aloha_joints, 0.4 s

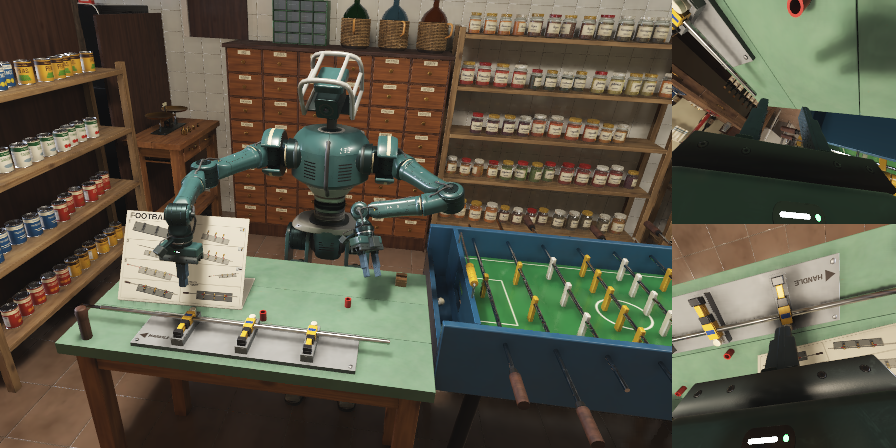R joints 88 35 -89 45 -92 84 12, 632 -355 182, 8 -1 -100, -3 -100 0, 0. L joints 82 43 -106 131 35 -96 144, 428 189 142, 60 26 -76, -68 67 -30, 44. Torso joints 491. Base. Camera 1702 161 927, -90 -7 -44, -10 99 4
[1.432, 0.753, -1.846, 2.283, 0.604, -1.676, 2.508, 0.40, 1.537, 0.605, -1.562, 0.788, -1.605, 1.464, 0.214, 0.00, 0.491, 0.000, 0.000, 0.000]

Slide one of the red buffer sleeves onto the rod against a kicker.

[1.308, 0.394, -2.098, 2.139, 0.356, -1.822, 2.394, 0.40, 1.538, 0.605, -1.562, 0.788, -1.605, 1.465, 0.214, 0.00, 0.490, 0.000, 0.000, 0.000]
